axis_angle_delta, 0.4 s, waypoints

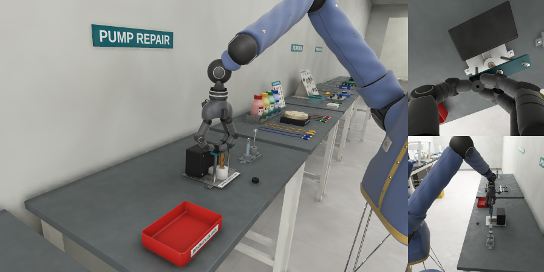R 738 79 950, 0 -1 -100, -76 -65 1, 12, tips 0 -18 157, 15 16 159, -15 16 160. Camera 622 958 1289, 17 -94 -31, -98 -19 4

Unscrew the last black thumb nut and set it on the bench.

position: -0.2 0.1 0.1; rotation: 0.00 0.00 1.00 50.6; gripper: 0.0; thumb: 0.0 1.9 -1.2; index: 0.0 -1.6 -0.9; middle: 0.0 -1.7 -0.9
